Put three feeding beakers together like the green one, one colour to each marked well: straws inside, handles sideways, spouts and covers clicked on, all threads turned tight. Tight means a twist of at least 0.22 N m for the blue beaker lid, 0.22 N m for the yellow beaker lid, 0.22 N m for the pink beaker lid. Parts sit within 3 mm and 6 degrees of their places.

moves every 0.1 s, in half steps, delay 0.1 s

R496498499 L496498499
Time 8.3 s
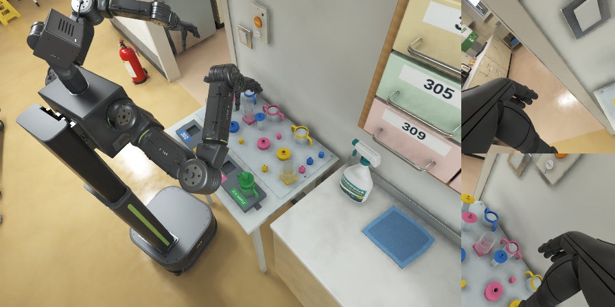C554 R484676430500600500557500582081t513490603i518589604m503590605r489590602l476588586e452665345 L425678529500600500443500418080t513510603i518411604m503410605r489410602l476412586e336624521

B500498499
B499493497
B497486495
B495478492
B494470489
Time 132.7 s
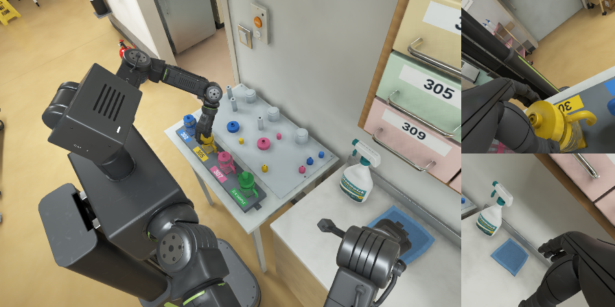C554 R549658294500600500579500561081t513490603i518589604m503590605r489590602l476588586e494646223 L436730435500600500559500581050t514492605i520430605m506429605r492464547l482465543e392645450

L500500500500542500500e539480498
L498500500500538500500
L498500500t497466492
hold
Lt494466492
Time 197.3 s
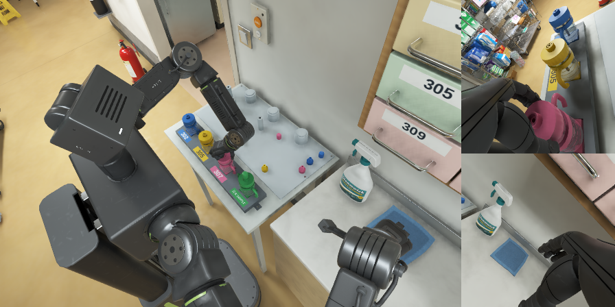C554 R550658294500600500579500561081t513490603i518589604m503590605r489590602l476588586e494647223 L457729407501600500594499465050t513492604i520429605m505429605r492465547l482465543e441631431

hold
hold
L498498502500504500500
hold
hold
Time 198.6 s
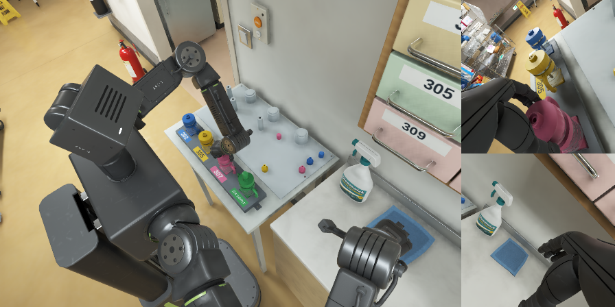C554 R550658294500600500579500561081t513490603i518589604m503590605r489590602l476588586e494647223 L457729407500600500585500447056t512495604i521427605m505426605r492465548l482465543e444629427

L496500501500376500500t500504500m500496500r500501503l500501504
L498500502500364500500t500502500i499498500m500499500l501502504e443522547
L498500500498360500500r500501505l500500502
L498498500498360498500l500500501
L498498500498360498500l500500501e394538561
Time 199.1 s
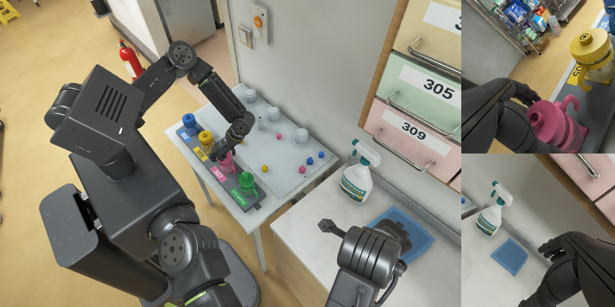C554 R550658294500600500579500561081t513490603i518589604m503590605r489590602l476588586e494647223 L457729407500600500595500531064t512499605i520422605m505422605r492466552l482467547e435634436

L496500501500358500500r500500502l501501502e372556563
L496500501498358500500l501501502e357566555
L495500503498358500500
L495498503498358498500l500500501
L496498501500358498500e369514518
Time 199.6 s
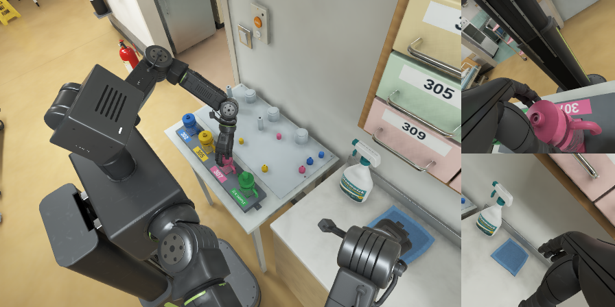C554 R549658294500600500579500561081t513490603i518589604m503590605r489590602l476588586e494646223 L457729407500600501525499597064t512499604i520422605m505423605r492466555l482468549e411643447

L498498500500360498500e375516509
L498498500498368498500e388516501
L498498498498376498500e407514496
L499496496499384496500e416522492
L497496493499388496500
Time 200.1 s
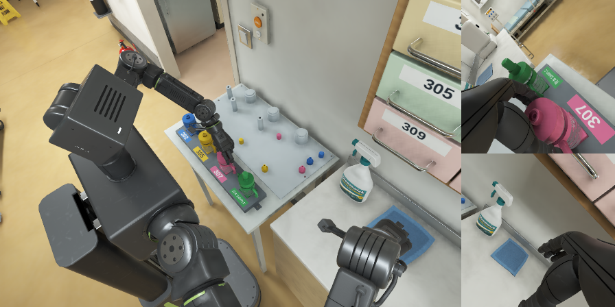C554 R549658294500600500579500561081t513490603i518589604m503590605r489590602l476588586e494646223 L456729408498600502437497577064t512499604i520422605m505423605r492466555l482468550e387646449

L499496494499390496500
L499496496499382496500
L502496498501372496500
L504494501501362494500
L506492501503360492500
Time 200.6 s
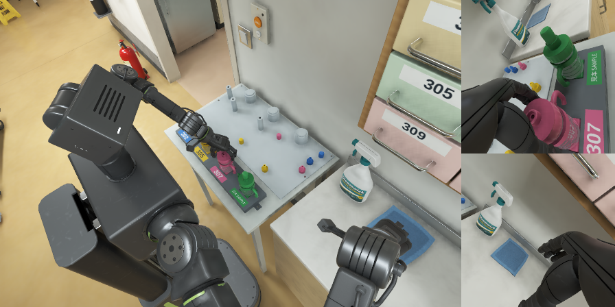C554 R549657294500600500579500561081t513490603i518589604m503590605r489590602l476588586e494646223 L456730407497600500400497507064t512499604i520422605m505423605r492466555l482468550e375656446

L504492501503380492500e551572488
L502494500503408494500e552556491
L500496500503444496500
hold
hold
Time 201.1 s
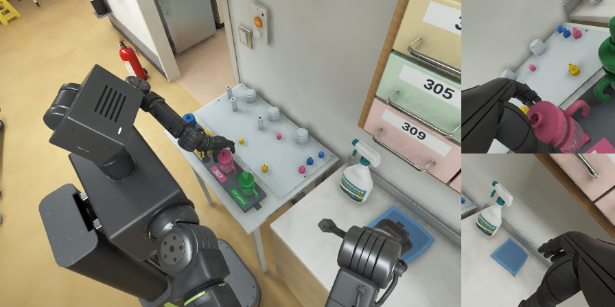C554 R550658294500600500579500561081t513490603i518589604m503590605r489590602l476588586e494646223 L457729407500600500419500441064t512499604i520422605m505423605r492466555l482468550e382668444

L496500497500498500500
hold
hold
Lt500495500i500505500m500505500
hold
L498498502500502500500t500495500i500505500m500505500
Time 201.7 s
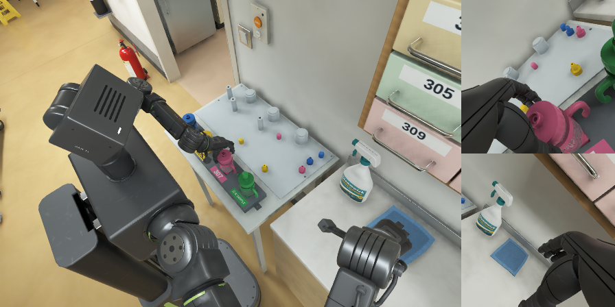C554 R550658294500600500579500561081t513490603i518589604m503590605r489590602l476588586e494646223 L457729407500600500420500440059t512497605i519425605m505425605r492466555l482468550e383670444

L498498502500504500500t500495500i500505500m500505500
L498500500500518500500t500499500i500505500m501500500
L498502500500538500500t500497500i500501500m500501500
L496502499500576500500t501487499i500504500m500505499r500500499l500499499
L496502499500610500500t501478498i500509500m500510499r500500497l501500498
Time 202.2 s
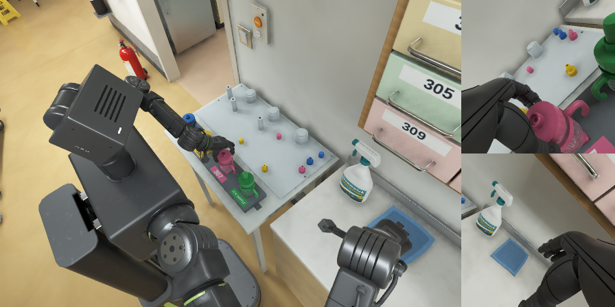C554 R550658294500600500579500561081t513490603i518589604m503590605r489590602l476588586e494646223 L457729407500600500413500450054t513495604i520428605m505428605r492466555l482468550e381668444

L494502501500634500500t500476497i499511499m500511498e459422513
L496500501498640500500t500476497i499513499m500513498l501500498
L498500502496632497500m500514498r500500498l500500498
L500498502496618497500r500500498l500500498e551420521
L501498506498610498500r500500498l500500498e558446516
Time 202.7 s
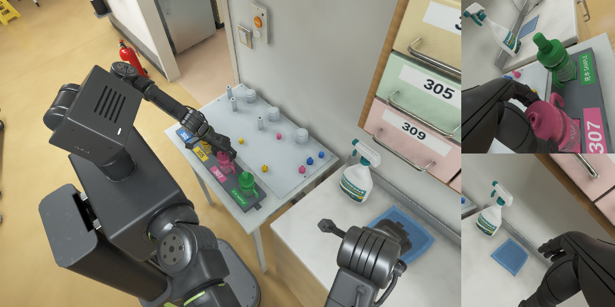C554 R550658294500600500579500561081t513490603i518589604m503590605r489590602l476588586e494646223 L456729407498600501407498537050t512492605i520429605m505428605r492466552l483467547e376654447

L501500506500610498500
L502500502498616498500r500500498l500499498
L500500500496628499500
L500500500496638499500
L500500500496644501500r499499499l500499499
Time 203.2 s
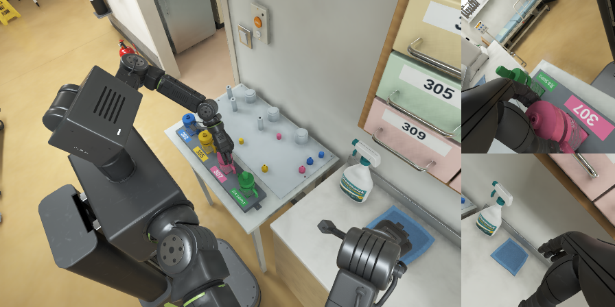C554 R549658293500600501579500561081t513490603i518589604m503590605r489590602l476588586e494646223 L456729407500600502463498593050t513492605i520429605m505429605r492467549l482466544e387649449

L500500498498648500500e622504488
L501500496500648502500e633490480
L499500496500648502500r500499499l500499499e645460470
L498500498502648502500e651442457
Re500500498 L498500500502650502500e647428444
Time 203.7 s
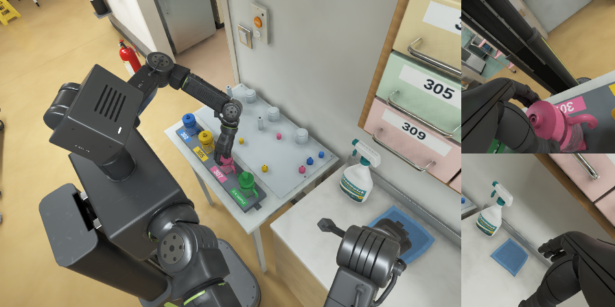C554 R549657294500600500579500561081t513490603i518589604m503590605r489590602l476588586e494646223 L457729407501600500560499580050t514492605i520430605m505429605r491465548l482465543e411649447

L498500502502650502500e637430434
Re502504500 L498500502502648502500t499476496m500512498r500499499e620434429
L498500502502648502500e601440428
L496500501502646502500
L496500501502626502500e555464451
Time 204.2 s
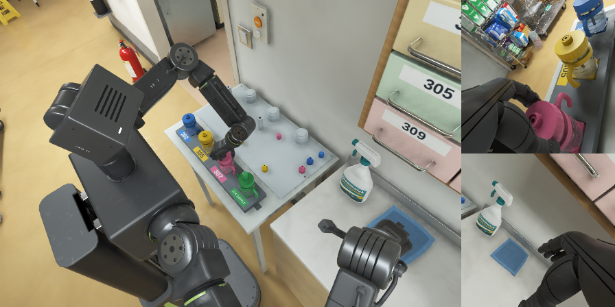C554 R550658294500600500579500561081t513490603i518589604m503590605r489590602l476588586e494646223 L457729407501600499599499490050t514492605i520430605m505429605r492464547l482465542e436635435

L496500499502596500500
L496500499502560500500
hold
Lt498476496
hold
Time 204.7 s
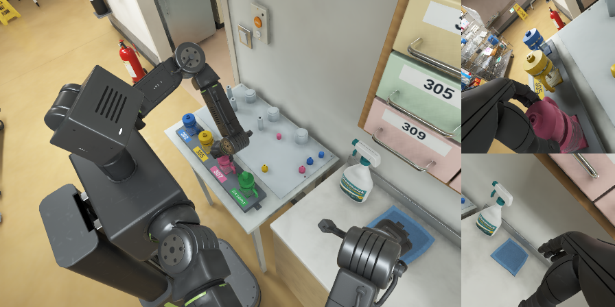C554 R550658294500600500579500561081t513490603i518589604m503590605r489590602l476588586e494647223 L457729407500600500580500440050t513492605i520430605m505429605r492464547l482465542e444631428

hold
Lt499485499i499507500m500508499
Lt501498500i500501500m500502500
Lt501501500i500499500m500499500
L498500500500494500500t501501500i500498500m500499500
L498500500500466500500t500501500i500498500m500498500
L498498502500432500500t500502500i500497500m500498500e483512517
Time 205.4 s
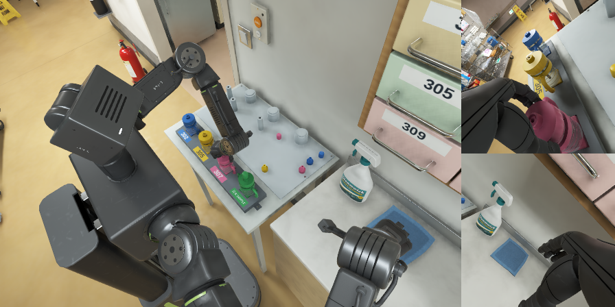C554 R550658294500600500579500561081t513490603i518589604m503590605r489590602l476588586e494647223 L457729407500600500580500440054t513494605i520428605m505427606r492464547l482465542e444631428

L498498502500398500500t500505500i500496500m500495500r500500501l500501502
L498498502500378498500t500504500i500496500m500497500r500501503
L496500499500366500500t500502500i500498500r500502506l501502505e443526547
L496500499498362500500l500501503
L498500500498358500500
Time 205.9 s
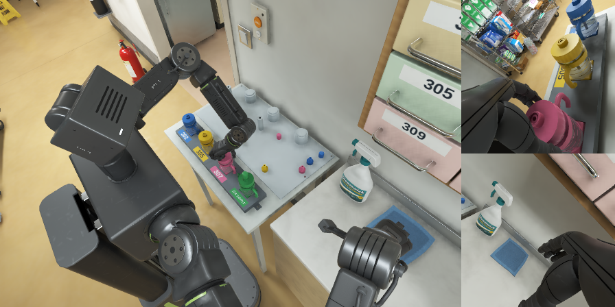C554 R550658294500600501579500561081t513490603i518589604m503590605r489590602l476588586e494647223 L457729407500600501600500502063t513499605i520423606m505423606r492465550l482466545e437634434

L498500502498358498500r500500502l500500501e397532558
L498498502500358500500r500500502l500500501e373548557
L498498502498358500500e363550552
L496498501498358500500r500500502l500500501e357552541
L496498501498358498500l500500501
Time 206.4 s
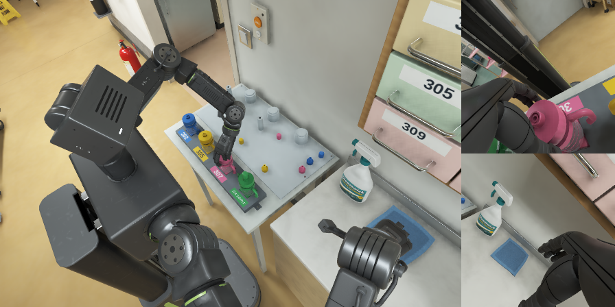C554 R550658294500600500579500561081t513490603i518589604m503590605r489590602l476588586e494647223 L457729407500600501553499585063t513498605i520423606m505423606r492466554l482467548e416642445

L496498501500358498500l501500502
L496500501500360498500e383508509
L498498500500366498500e388514501
L498498498498374498500e399524495
L499496496499382496500e409536489
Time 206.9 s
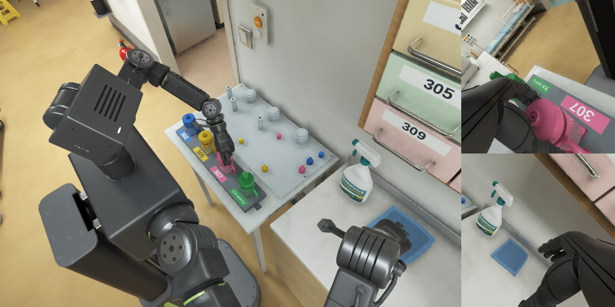C554 R549658294500600500579500561081t513490603i518589604m503590605r489590602l476588586e494646223 L456730408498600502458498591063t513498605i520423606m505423606r492466556l482467550e391646450

L499496494499388496500
L499496494499388496500
L501496496501380494500
L502496498501370494500
L504494501503362492500
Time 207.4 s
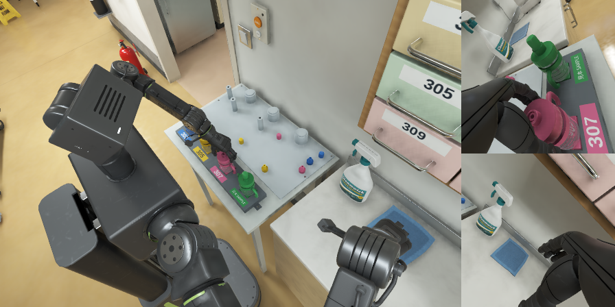C554 R549657294500600500579500561081t513490603i518589604m503590605r489590602l476588586e494646223 L456730407497600500405497532063t513498605i520423606m505423606r492466556l482467550e376655447

L506492501503362492500e539576486
L504492501503384492500e553568489
L502492500503412494500e550554490
L500496498503448496500e536534494
L498496498
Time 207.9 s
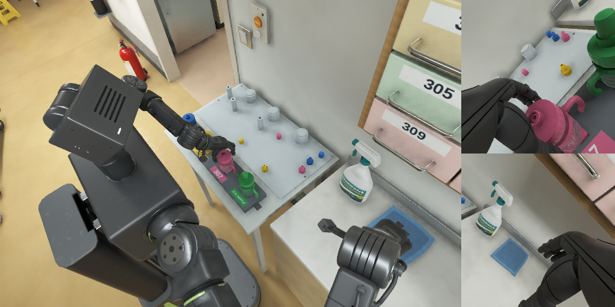C554 R550658294500600500579500561081t513490603i518589604m503590605r489590602l476588586e494646223 L457730407499600499414499449063t513498605i520423606m505423606r492466556l482467550e380668444

hold
hold
hold
hold
Lt500496500i500504500m500505500
hold
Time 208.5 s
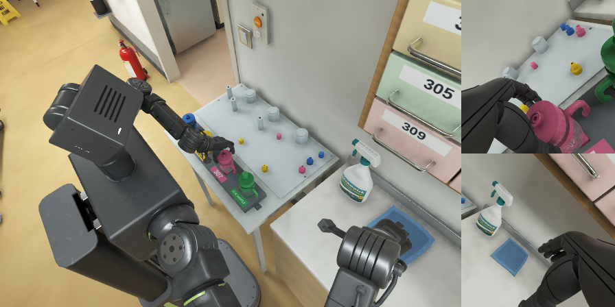C554 R550658294500600500579500561081t513490603i518589604m503590605r489590602l476588586e494646223 L457729407500600500420500440062t513498605i520423606m505423606r492466556l482467550e383670444

L498500500500502500500t500496500i500504500m500505500
L498500500500504500500t500496500i500504500m500505500
L498500500500518500500t500496500i500504500m500500499
L498502500500538500500t500501500i499500500
L496502499500572500500t500488500i499505500m500506499r500500499
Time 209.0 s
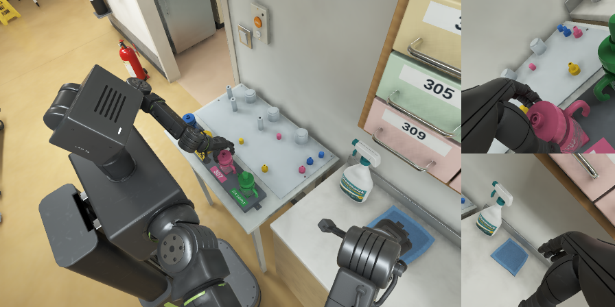C554 R550658294500600500579500561081t513490603i518589604m503590605r489590602l476588586e494646223 L457729407500600500417500444054t513495605i520428606m505427605r492466556l482467550e382670444

L496502499500604500500t501476497i499511499m500513498r500500497l500500498
L496500501500626500500t502466493i499517498m500517497
L496500501498634500500e483424515
L498498502496628497500t501467492i499518498m500519496r500500498l500500498
L500498502496618497500r500500498e545424522
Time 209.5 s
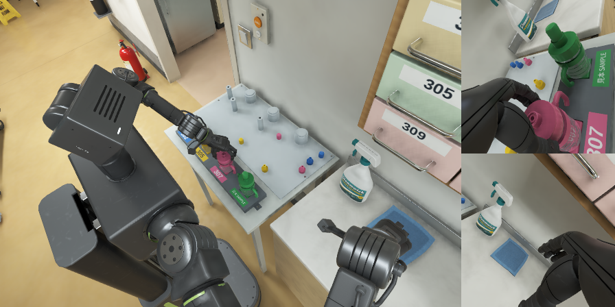C554 R549658294500600500579500561081t513490603i518589604m503590605r489590602l476588586e494646223 L456730407498600501401498517050t513491605i520429605m505428605r492466553l482467548e374659446

L501498504498610498500r500500498l501500498
L501498504500606498500t503467492r500500498l501499498e559472512
L501498504500606498500
L502498500498614498500r500500498l500500498
L500498500496626499500
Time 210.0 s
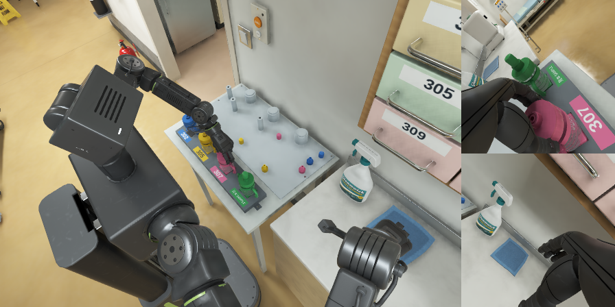C554 R550658294500600500579500561081t513490603i518589604m503590605r489590602l476588586e494646223 L456730407499600502441498581050t514492605i520429605m505429605r492466550l483466545e383649449

L500498498496636501500
L500498498498640502500r500499499l500499499e613510493
L498498498498640502500e622500486
L498498498500638502500e629482479
L498498498500618502500e615466477
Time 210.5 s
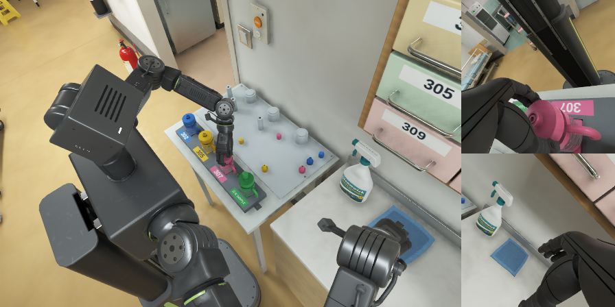C554 R550658294500600500579500561081t513490603i518589604m503590605r489590602l476588586e494646223 L457730407501600500530500595050t514492605i520430605m505429605r492466548l482465543e402652448

L498498498502592502500t500466492r499499499e602458475
L498498500502568502500e575462478
L498498502502554500500e560466480
L498500502500546500500e548472482
L498500502500542500500
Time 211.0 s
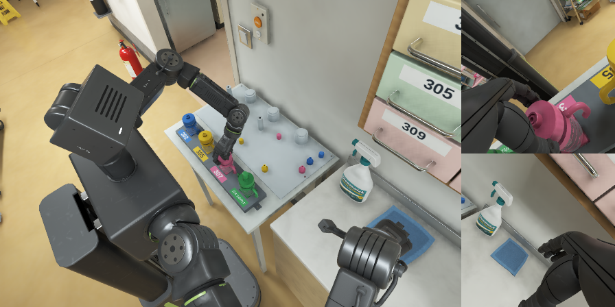C554 R550658294500600500579500561081t513490603i518589604m503590605r489590602l476588586e494646223 L457730407501600500578499563050t513492605i520430605m505429605r491465547l482465543e420646444

L498500500500540500500e540482482
L496500499500540500500
L496500499500542500500e540478478
L496500501502542500500
L498500500502542500500
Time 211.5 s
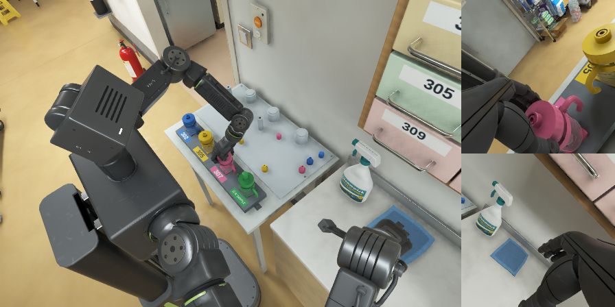C554 R550658294500600500579500561081t513490603i518589604m503590605r489590602l476588586e494646223 L457730407501600500593500538050t513492605i520430605m505429605r491465547l482465543e428642441

L498500500500542500500e534488479
Re504502503 L498500500500542500500e532482479
L496500499500540500500e537472474
L496500499500540500500
L498500500500540500500
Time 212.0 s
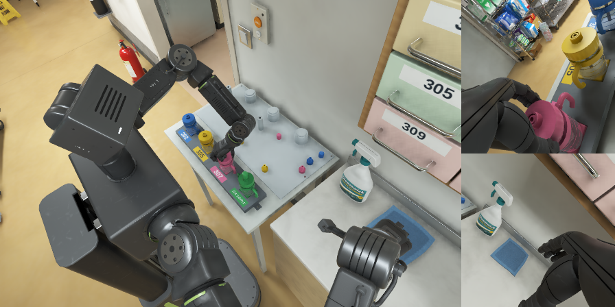C554 R550658294500600500579500561081t513490603i518589604m503590605r489590602l476588586e494646223 L457730407501600500600499510050t513492605i520430605m505429605r491465547l482465543e434638436

L498500500500542500500
L496500499500542500500
L496500501500542500500e519490485
L498500500500540500500
L498500500502540500500e526480476
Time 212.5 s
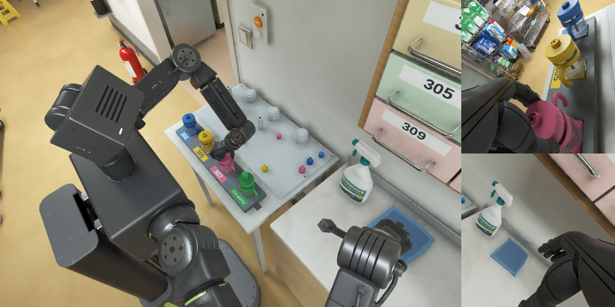C554 R550658294500600500579500561081t513490603i518589604m503590605r489590602l476588586e494647223 L457730407500600500598500481050t513492605i520430605m505429605r491465547l482465543e438635433

L498500500502542500500
L496500499500542500500
L498500500500542500500
L496500499500542500500e517488483
L498500502500542500500t496466491m501517496r500499499
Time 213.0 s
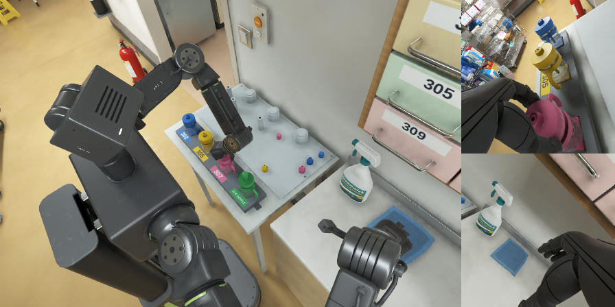C554 R550658294500600500579500561081t513490603i518589604m503590605r489590602l476588586e494647223 L457730407500600500589500454050t517492605i520430605m504430605r491465547l482465543e442632430

L498500500500532500500
Lt492466491m501516496
L498500500500496500500t490466491
hold
Lt488467491
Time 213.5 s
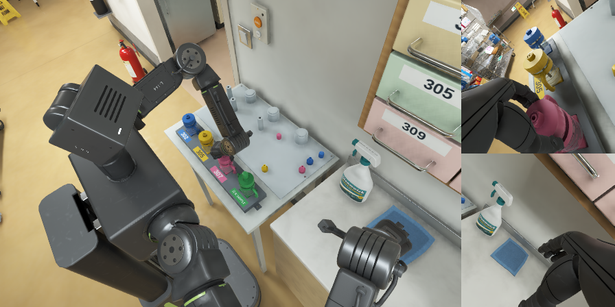C554 R550658294500600500579500561081t513490603i518589604m503590605r489590602l476588586e494646223 L457730407500600500582500443049t519492605i519429606m504430605r491464547l482465543e444631428

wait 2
Lt495475495i500513498m501513497
Lt497491500i500505500m501504500
Lt500501500i500499500m500499500
L498496502500502500500i500499500m500499500
L498484502500490500500t499501500i500498500m500498500
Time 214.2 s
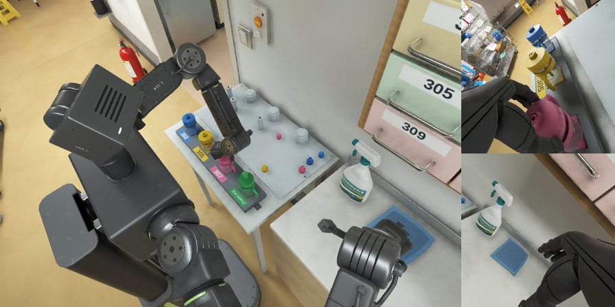C554 R550658294500600500579500561081t513490603i518589604m503590605r489590602l476588586e494646223 L457730407500600500583500445053t519494605i519428605m504429605r491464547l482465543e444631428

L498466502500472500500t499502500i500498500m500498500
L498444500500436498500t498506499i500494500m500495500r500501501l500500501
L506434499500402498500t497508500i500491500m501492500l500501503e456474531
L537446496500376500500t496506500i501494500m501494500r500501505e465494527
L574468494498364500500t497502500i501499500m501498500r500501504l500501505e487520514
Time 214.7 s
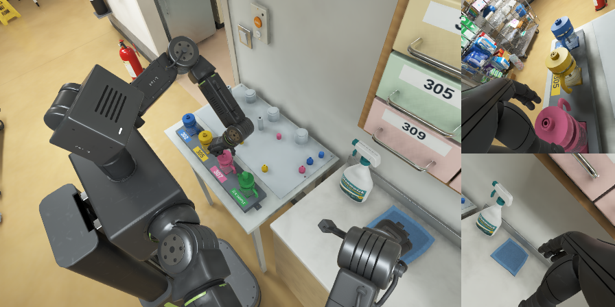C554 R550658294500600500579500561081t513490603i518589604m503590605r489590602l476588586e494646223 L458722407501600501598499479067t516501605i519420606m504422605r492465548l482466545e439628432

L613488489498360500500t498499500e510540500
L642496488498360500500i500502500r500502503l501501503e529552487
L657498486498358500500r500501503e532556481
L661498485498358498500r500500502e531568483
L661500485498358498500r500500501l500500501e521576485
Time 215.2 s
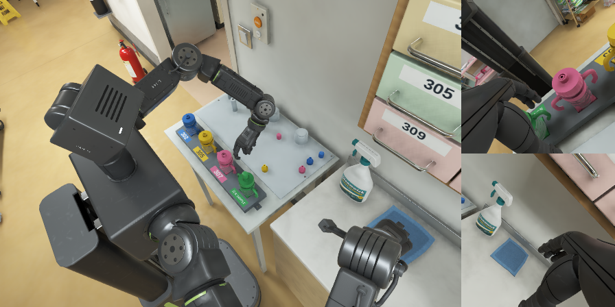C554 R550658294500600500579500561081t513490603i518589604m503590605r489590602l476588586e494646223 L483719405499600501572500570067t513501605i520421606m505421605r492467554l482467549e440634431

L661504485498358498500r500499501e515578484
L661528485498358498500e518592475
L661558485500356498500e525598460
L655594486500358498500r500500501
L640616487501366496500
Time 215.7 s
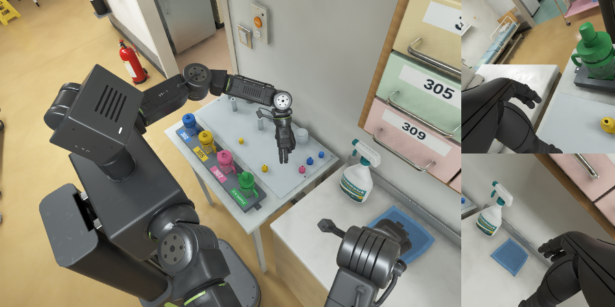C554 R549658294500600500579500561081t513490603i518589604m503590605r489590602l476588586e494646223 L516724401499600500481499598067t513501605i520421606m505421605r492466555l482467550e445650427

L601606491501392496500
L562580492501424494500
L527546496501458494500
hold
hold
